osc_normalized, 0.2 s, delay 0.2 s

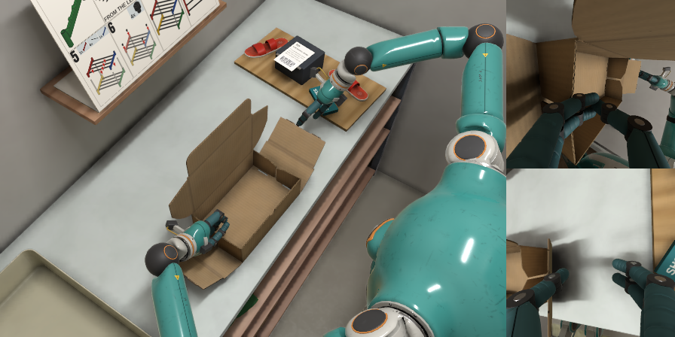R 517 -307 92, 36 31 -88, -4 -94 -35, 62, tips 0 -40 145, 12 39 146, -12 39 147. L 520 111 82, -3 -83 -56, -3 -56 83, 0, tips 0 10 144, 12 3 143, -12 1 144. Base. Camera 121 565 1195, 32 -47 -82, -83 -56 0

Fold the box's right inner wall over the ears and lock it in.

[-0.001, 0.115, 0.048, 0.050, -0.002, 0.005, 0.00, 0.000, 0.000, 0.000, 0.000, 0.000, 0.000, 0.000, 0.000, 0.000, 0.000, 0.000, 0.000, 0.000, 0.000, 0.000, 1.00, 0.000, 0.000, 0.000, 0.000, 0.000, 0.000, 0.000, 0.000, 0.000, 0.000, 0.000, 0.000]
